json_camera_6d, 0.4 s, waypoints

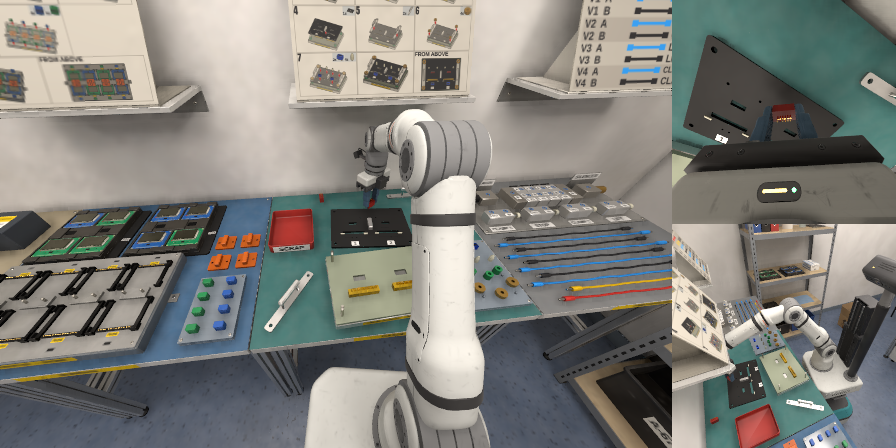R 122 -81 800, -1 73 68, 77 -43 47, 31. Base. Camera 549, 0 -73 -68
{"arm": {"position": [0.122, -0.081, 0.800], "rotation": [-0.639, -0.529, 0.559, 0.769, -0.433, 0.470], "gripper": 0.031}, "base": [0.000, 0.000, 0.000]}

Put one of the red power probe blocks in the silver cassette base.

{"arm": {"position": [0.152, 0.018, 0.687], "rotation": [-0.362, -0.636, 0.681, 0.932, -0.241, 0.270], "gripper": 0.000}, "base": [0.000, 0.000, 0.000]}
